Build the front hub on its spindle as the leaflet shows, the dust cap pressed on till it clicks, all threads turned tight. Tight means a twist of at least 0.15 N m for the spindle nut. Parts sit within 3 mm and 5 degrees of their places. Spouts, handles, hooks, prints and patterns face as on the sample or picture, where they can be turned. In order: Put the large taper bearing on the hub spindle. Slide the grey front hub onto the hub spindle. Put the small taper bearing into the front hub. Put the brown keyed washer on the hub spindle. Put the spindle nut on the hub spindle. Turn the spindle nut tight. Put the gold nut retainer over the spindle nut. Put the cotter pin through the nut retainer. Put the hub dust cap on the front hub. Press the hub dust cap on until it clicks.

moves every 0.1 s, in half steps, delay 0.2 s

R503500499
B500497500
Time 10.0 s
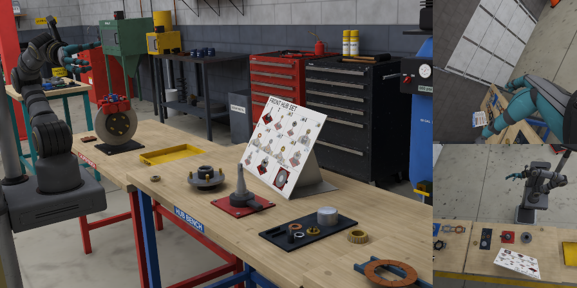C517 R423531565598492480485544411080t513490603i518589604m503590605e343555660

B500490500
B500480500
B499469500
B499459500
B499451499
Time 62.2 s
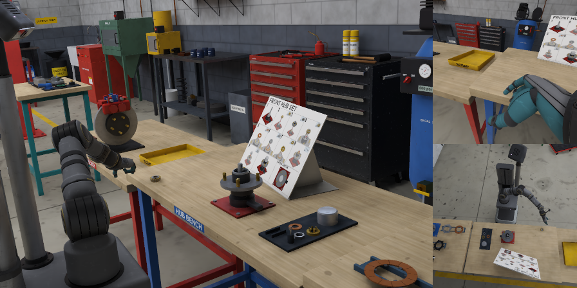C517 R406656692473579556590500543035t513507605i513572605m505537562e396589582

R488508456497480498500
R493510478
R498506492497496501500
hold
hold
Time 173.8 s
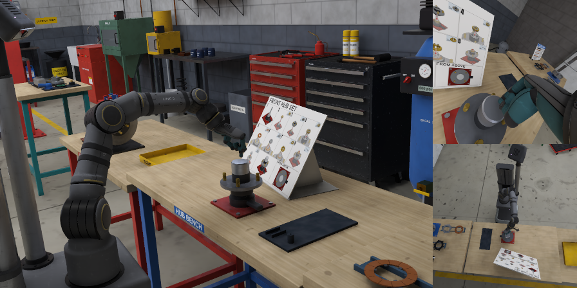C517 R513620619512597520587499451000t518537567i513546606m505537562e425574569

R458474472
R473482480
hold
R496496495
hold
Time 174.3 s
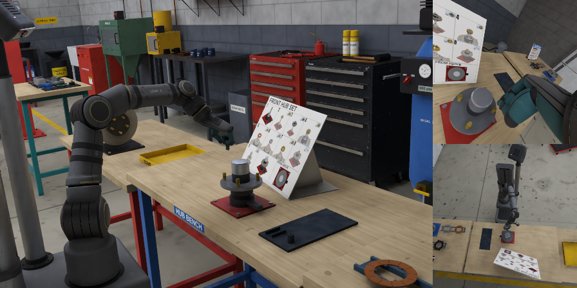C517 R504613614512597520587499451000t518537567i515540605m505537562e419568560

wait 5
Rt500500502i499503501m500500501
Rt499498515i499513503m500501509
Rt497484532i500531503m499511528
Rt496464534i501539501m498536540
Rt496456521i503536497m499548532
Rt498466506m500543515
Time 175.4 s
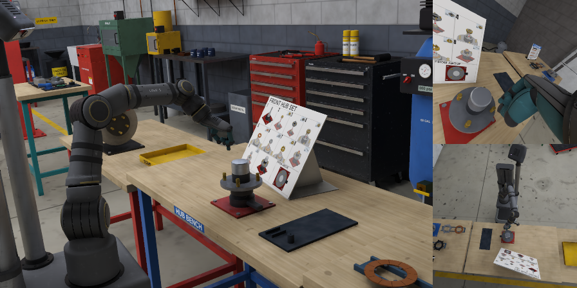C517 R504613614512597519587499451000t517535583i514551607m505538574e419568559

Rt499484499i503513497m500523502
Rt500493498i502508498m500509499
hold
hold
hold
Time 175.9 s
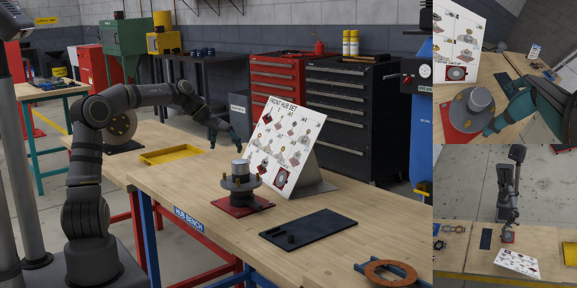C517 R504613614512597519587499451080t513491604i517587605m504588606e419568559

hold
hold
hold
hold
hold
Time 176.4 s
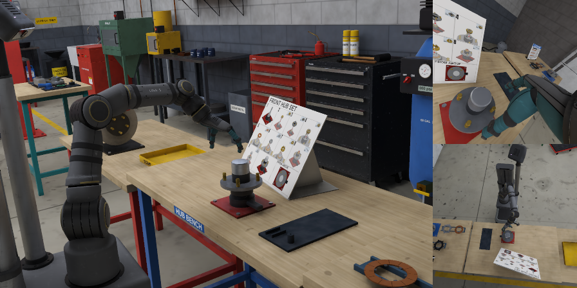C517 R504613614512597519587499451080t513489603i518589604m504589605e419568559

hold
hold
hold
hold
hold
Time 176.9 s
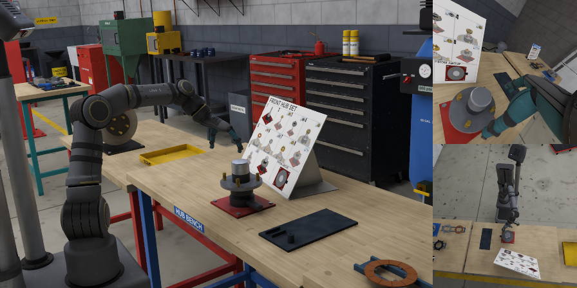C517 R504613614512597519587499451080t513489603i518589604m504589605e419568559

done
